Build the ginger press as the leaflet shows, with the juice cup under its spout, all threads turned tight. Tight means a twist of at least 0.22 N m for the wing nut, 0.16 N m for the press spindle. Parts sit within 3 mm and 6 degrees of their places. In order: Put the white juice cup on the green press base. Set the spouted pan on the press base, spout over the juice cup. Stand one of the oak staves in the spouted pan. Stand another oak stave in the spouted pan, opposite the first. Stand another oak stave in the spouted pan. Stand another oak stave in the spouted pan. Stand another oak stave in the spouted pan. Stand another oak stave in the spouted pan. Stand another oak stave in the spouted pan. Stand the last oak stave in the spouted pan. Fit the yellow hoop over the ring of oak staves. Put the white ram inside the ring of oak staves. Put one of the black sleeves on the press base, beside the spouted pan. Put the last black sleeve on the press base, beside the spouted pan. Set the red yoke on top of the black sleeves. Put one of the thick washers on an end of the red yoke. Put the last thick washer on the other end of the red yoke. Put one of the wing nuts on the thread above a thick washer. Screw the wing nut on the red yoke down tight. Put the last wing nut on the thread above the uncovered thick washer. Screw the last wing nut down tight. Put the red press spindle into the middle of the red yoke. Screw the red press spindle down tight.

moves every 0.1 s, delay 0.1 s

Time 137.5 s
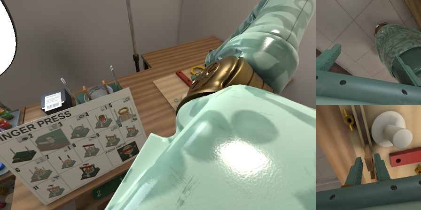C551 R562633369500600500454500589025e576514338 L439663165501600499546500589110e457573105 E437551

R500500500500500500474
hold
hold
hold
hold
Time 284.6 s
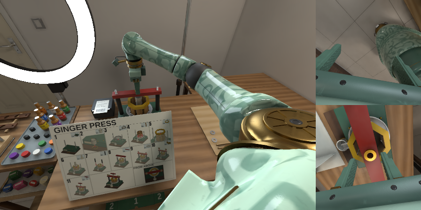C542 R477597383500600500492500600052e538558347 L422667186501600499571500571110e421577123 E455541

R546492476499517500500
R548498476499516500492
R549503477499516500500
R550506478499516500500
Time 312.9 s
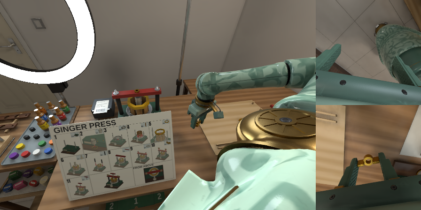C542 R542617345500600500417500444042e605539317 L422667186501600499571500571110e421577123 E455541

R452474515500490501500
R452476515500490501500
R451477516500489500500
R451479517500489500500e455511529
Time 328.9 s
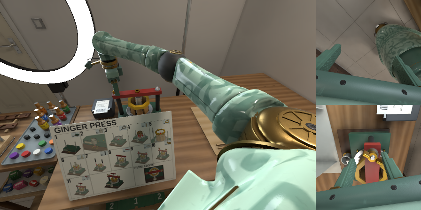C542 R451597379500600499463501593054e512547342 L422667186501600499571500571110e421577123 E455541

R516501478
R502499472
R486497476
R475495484
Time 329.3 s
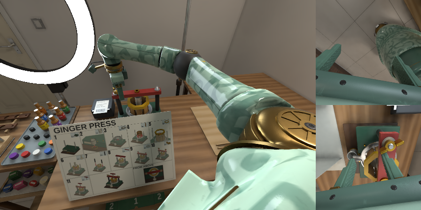C542 R456597370500600500464500593054e524548346 L422667186501600499571500571110e421577123 E455541

R471492497
R474490511
R491493529
R507497539501500501500
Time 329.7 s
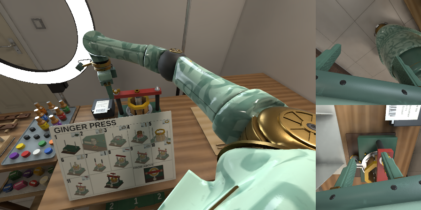C542 R445594371501600499463501593053e512546342 L422667186501600499571500571110e421577124 E455541

R510500528
hold
hold
hold
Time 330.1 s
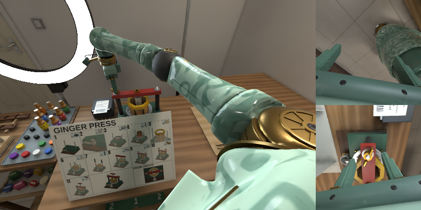C542 R448594380500600499464501593053e508545340 L422667186501600499571500571110e421577123 E455541

R501500501500519500500
R501500501500537500500
R500499500500543500500
R500500499500541500490e500494501
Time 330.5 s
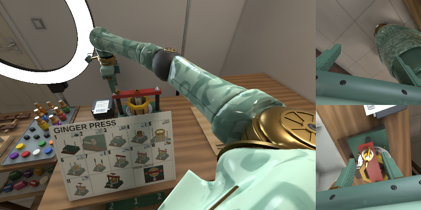C542 R448594380500600500499500600053e508545340 L422667186501600499571500571110e421577123 E455541

R500505499500526500500
R500510500
R500513499500501500500
R500511499
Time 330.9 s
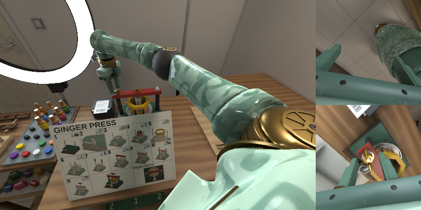C542 R448597380500600500530500595043e508544340 L422667186501600499571500571110e421577123 E455541

R500506500
hold
hold
R501499499501500500460
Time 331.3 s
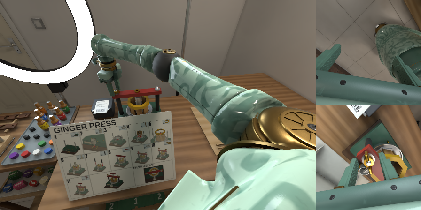C542 R448599380500600500530500596043e508546340 L422667186501600499571500571110e421577123 E455541

R501499499501500500460
R500500500500500500468
hold
hold
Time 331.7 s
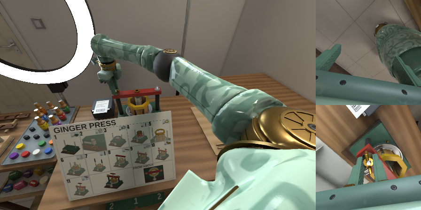C542 R448599380500600501530499595018e508546341 L422667186500600499571500571110e420577123 E455541

hold
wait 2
R500500499500512500500
R500500499500533500500
R500500499500547501500
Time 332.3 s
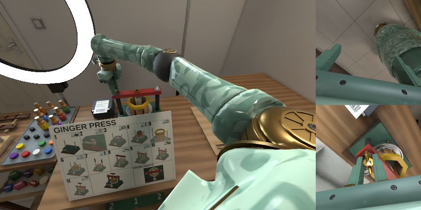C542 R448599380500600501536499593018e508546340 L422667186501600499571500571110e421577123 E455541

R500500499500552501500
R500500499500553501500
R499500499500553501500
R499500499500553501500
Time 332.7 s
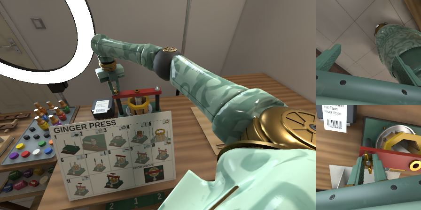C542 R448599380500600501590499543018e509544340 L422667186501600499571500571110e421577123 E455541

R499500499500553501500
R499500499500553501500
R499499500500553501500
R499499500500553501500
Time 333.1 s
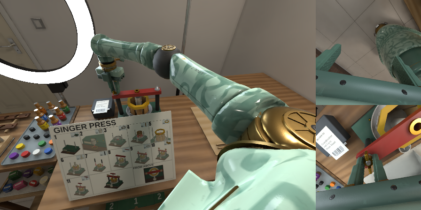C542 R448599380501600500594499465018e508543340 L422667186501600499571500571110e421577123 E455541

R499499500500553501500
R499499500500541501500
R500499501500520500500
R500499501
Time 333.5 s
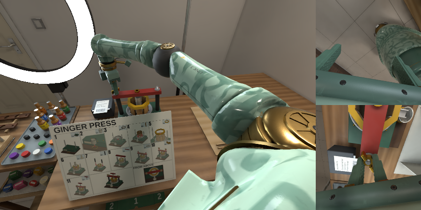C542 R448599380500600500546500411018e508542340 L422667186501600499571500571110e421577123 E455541

R500499501501501500500
hold
hold
R500499501500500500536
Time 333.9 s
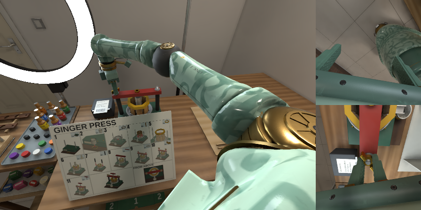C542 R448599380500600500542500409017e508542340 L422667186501600499571500571110e421577123 E455541

hold
hold
hold
R500500499501488500500
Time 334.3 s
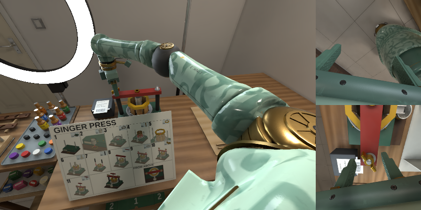C542 R448599380500600500542499409053e508542340 L422667186501600499571500571110e421576123 E455541

R500500499500468500500
R501500500500454500500
R501500500500449500500
R501500500500448500500e499502501
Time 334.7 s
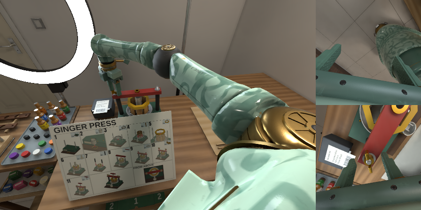C542 R448599380500600500581500442053e508543340 L422667186501600499571500571110e421576123 E455541

R500499500500448500500
R500499500500449500500
R501500500500449499500
R501500500500448499500
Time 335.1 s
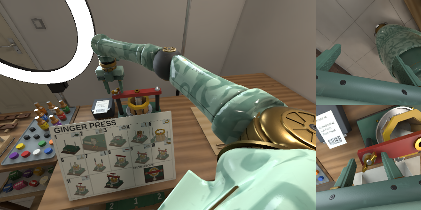C542 R448599380500600500599500516053e509544341 L422667186501600499571500571110e421577123 E455541

R500500499500448500500
R500500499500449500500
R500499500500449499500
R500499500500448499500
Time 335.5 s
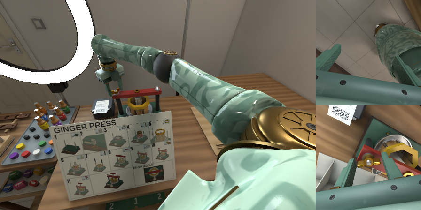C542 R448599380500600500558500581053e509547340 L422667186501600499571500571110e421577123 E455541

R500500500500448500500e500501500
R501500500500449500500
R501499500500449500500
R500500499500460500500
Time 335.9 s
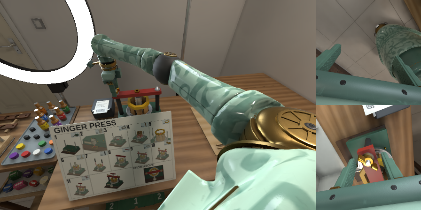C542 R448600380500600500483500599053e508548340 L422667186501600499571500571110e421577123 E455541

R499500499500481500500
hold
hold
R501499500500500500460
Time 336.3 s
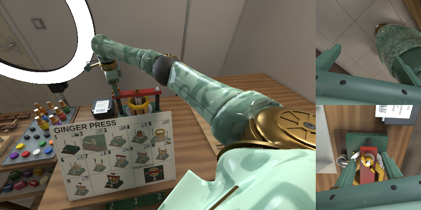C542 R448600380500600500458500591053e508549340 L422667186501600499571500571110e421577123 E455541

R501499500500500500460
R500500500500500500460
R500500500500500500482
hold
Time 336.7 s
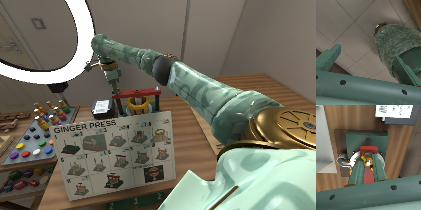C542 R448600380500600500458500591017e508549340 L422667186501600499571500571110e421577124 E455541

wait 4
R500500500500502500500
R500500500500512500500
R500500500500521500500
R500500500500516500500
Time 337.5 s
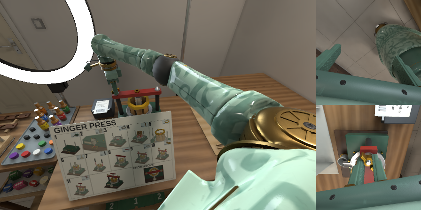C542 R448600380500600500464500593017e508549340 L422667186501600499571500571110e421577123 E455541

hold
hold
R500500500500501500520
hold
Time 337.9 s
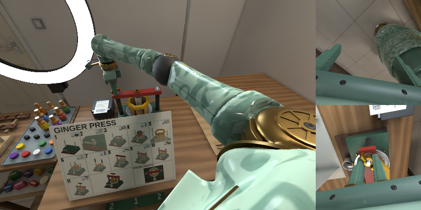C542 R448600380500600500477500597017e508549340 L422667186501600499571500571110e421577123 E455541

hold
hold
R500498500
R500491500
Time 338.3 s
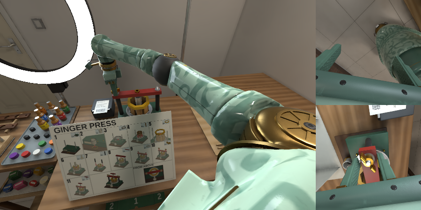C542 R448600380500600500478500597037e508549340 L422667186501600499571500571110e421577123 E455541

R501483500
R505480499
R511482498500501500500
R526489496500502500500
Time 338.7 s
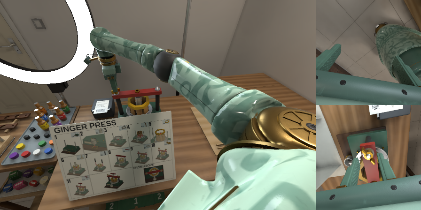C542 R449593380500600500478500597037e509546341 L422667186501600499571500571110e421577123 E455541

R541495494500502500500
R552502492500502500500
R555507490499502500500
R555510490499502500500
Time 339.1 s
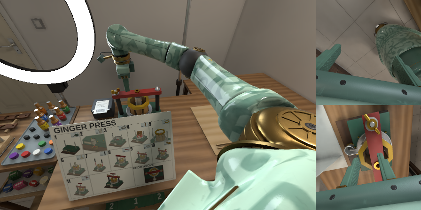C542 R467592377500600501481499598037e529547347 L422667186501600499571500571110e421577123 E455541

R555512490499503500500
R555514490
R555515491499502499500
R555515491499502499500
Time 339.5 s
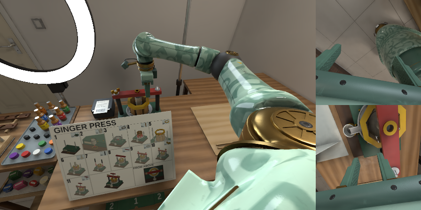C542 R491597373500600501484499599037e556549347 L422667186501600499571500571110e421577123 E455541

R554515491499502499500
R554516492499502500500
R554516492499502500500
R554516492499502500500
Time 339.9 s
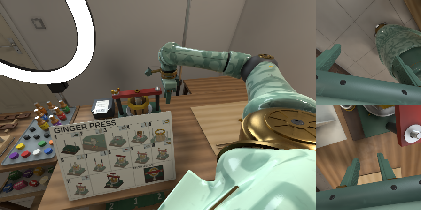C542 R514604369500600500488500599037e578549340 L422667186501600499571500571110e421577123 E455541

R554517492
R553517493500502499500
R553516493
R554516493500502500500e529488470
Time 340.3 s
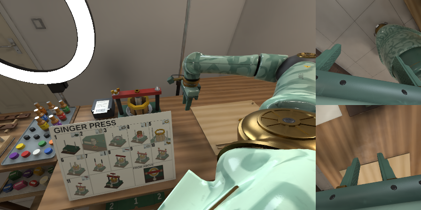C542 R538611366500600500490500600037e596544328 L422667186501600499571500571110e421577123 E455541

R553516494500502500500
R553517494499502500500
R554518494
R553517494500502500500
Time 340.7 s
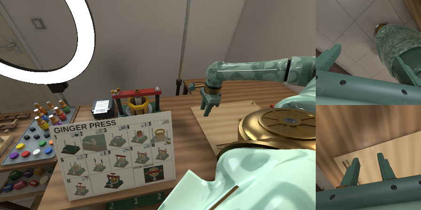C542 R561619363500600499493501600037e607539315 L422667186501600499571500571110e421577123 E455541

R553516494e513496477
R553516495500502499500e512499478
R553516495
R553517496500502500500
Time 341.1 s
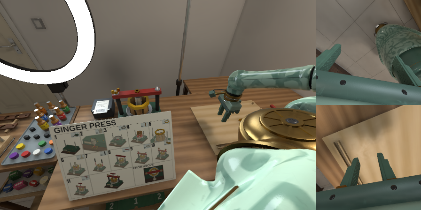C542 R585627361500600499496501600037e612537305 L422667186501600499571500571110e421577123 E455541

R553517496
R553516496500501499500
R551516497500502499500e503510494
R542514498
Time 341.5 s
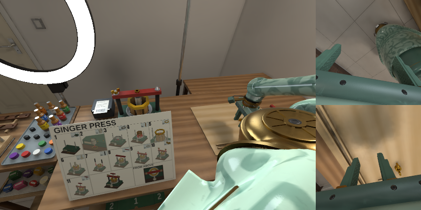C542 R608634359500600499498501600037e615538300 L422667186501600499571500571110e421577123 E455541

R530510498
R517506499
R507504500501501500500
hold
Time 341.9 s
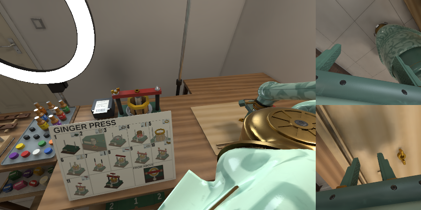C542 R620638358500600499499501600037e615541299 L422667186501600499571500571110e420576123 E455541

hold
R500500500
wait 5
R499500500
hold
hold
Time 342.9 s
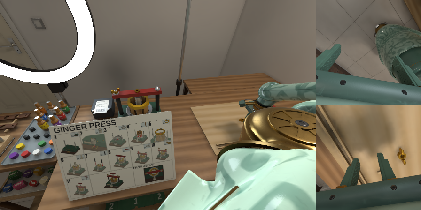C542 R620639358500600500500500600037e615542299 L422667186501600499571500571110e420576123 E455541

hold
B498499501
B495494505
B490487511
B484481517
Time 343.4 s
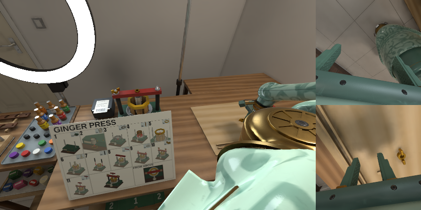C542 R620638358500600500500500600037e616542299 L422667186501600499571500571110e421576124 E455541

B480477522
R501500499 B478474525
B477472526
B477472525
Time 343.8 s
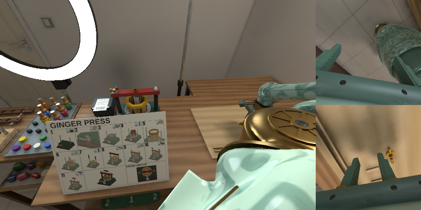C542 R620639358500600500500500600037e615542299 L422667186501600499571500571110e420576124 E455541

B479473524
B481477521
B485482516
B490488511
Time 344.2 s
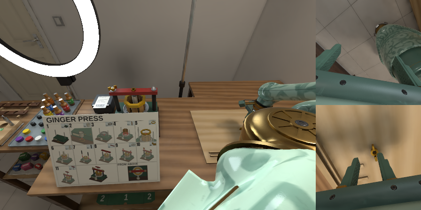C542 R619639358500600500500500600037e615542299 L422667186500600499571500571110e420576123 E455541

B495494505
hold
hold
R499499500
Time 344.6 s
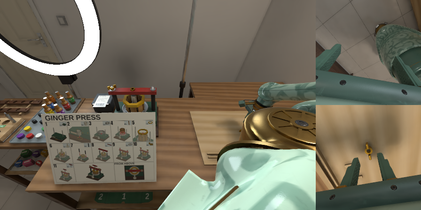C542 R619639358500600500500500600037e615542299 L422667186500600499571500571110e420576123 E455541

hold
hold
R500505500
R500511501
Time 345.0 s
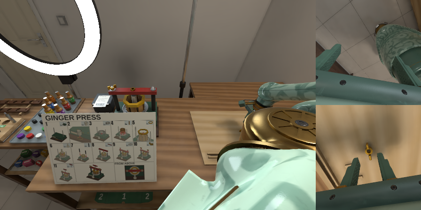C542 R619639358500600500500500600037e615542299 L422667186500600499571500571110e420576123 E455541

R500516501
R500519501
R500520500
R500518500
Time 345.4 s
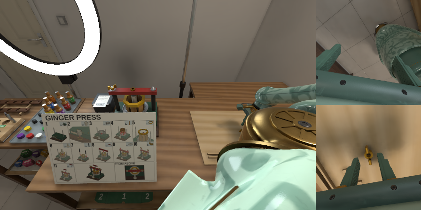C542 R620645358500600500500500600037e614545302 L422667186501600499571500571110e420576123 E455541

R500513500
R500508500
hold
hold
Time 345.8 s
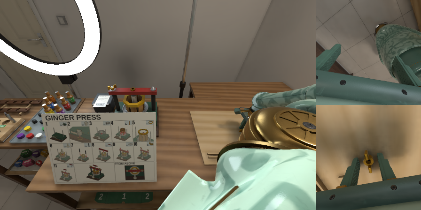C542 R620652358500600500500500600037e612547306 L422667186501600499571500571110e420576123 E455541

R500500500500500500462
hold
hold
hold
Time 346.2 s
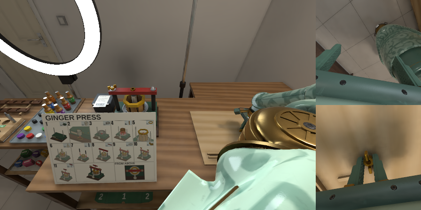C542 R620652359500600500500500600019e612548306 L422667186501600499571500571110e421576123 E455541

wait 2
R500494499
R498488500
R488484503500496500500
R475481506500491500500
